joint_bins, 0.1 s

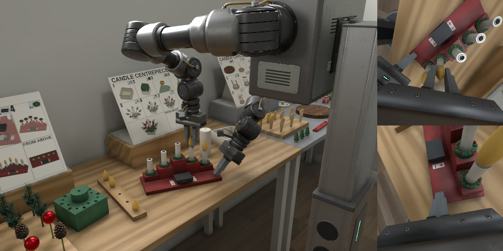R joints 53 12 -125 103 2 -48 74, 326 54 812, 30 55 -78, 88 -48 0, 0. L joints 85 10 -119 105 -62 -11 102, 426 92 926, 0 0 -100, 99 15 0, 20. Torso joints 881. Base. Camera -339 942 1432, 63 -69 -36, -74 -67 -2

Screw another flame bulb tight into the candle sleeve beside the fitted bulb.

128 128 128 128 128 128 128 0 130 126 124 129 132 129 84 1 128 128 128 128
